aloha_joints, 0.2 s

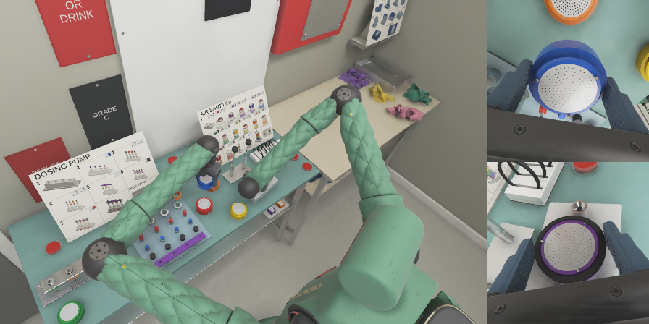R joints 115 30 -135 127 -113 104 159, 650 -255 79, 35 -75 -57, -91 -42 0, 75. L joints 87 27 -84 102 87 -94 6, 747 -15 129, 0 0 -100, -93 -37 0, 75. Torso joints 630. Base. Camera 130 460 1152, 44 -49 -75, -64 -76 12
[1.515, 0.473, -1.473, 1.782, 1.525, -1.648, 0.111, 0.68, 2.006, 0.530, -2.354, 2.216, -1.975, 1.810, 2.773, 0.68, 0.630, 0.000, 0.000, 0.000]

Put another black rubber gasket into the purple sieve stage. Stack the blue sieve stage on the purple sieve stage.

[1.515, 0.473, -1.473, 1.782, 1.525, -1.648, 0.110, 0.62, 2.011, 0.527, -2.360, 2.216, -1.972, 1.804, 2.775, 0.79, 0.630, 0.000, 0.000, 0.000]
